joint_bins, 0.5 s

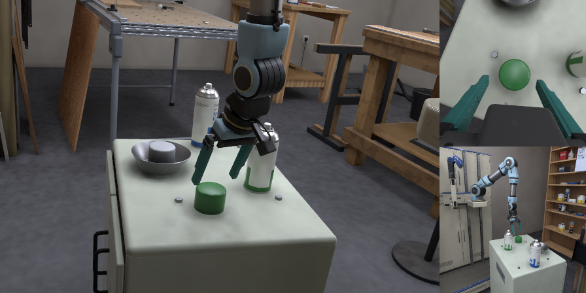R joints 54 50 -3 132 18 -22 9, 371 -514 83, 5 -35 -93, -99 -14 0, 79. Torso joints 658. Camera 749 223 478, -42 -83 -37, -90 41 12

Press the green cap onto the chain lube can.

136 152 131 113 121 119 130 250 128
